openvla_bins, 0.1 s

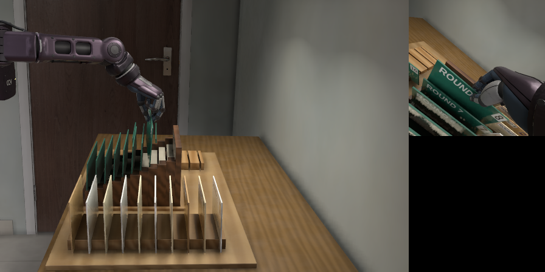R -140 -48 1280, -2 93 37, 99 -4 15, 0, tips 12 34 104, 19 45 105, 5 45 105, -9 36 47, -19 35 42. Base. Camera 521, 4 -96 -26

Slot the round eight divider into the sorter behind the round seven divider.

128 130 128 128 128 128 1 128 128 128 128 128 128 128 128 128 128 128 128 128 128 128 128 128 128
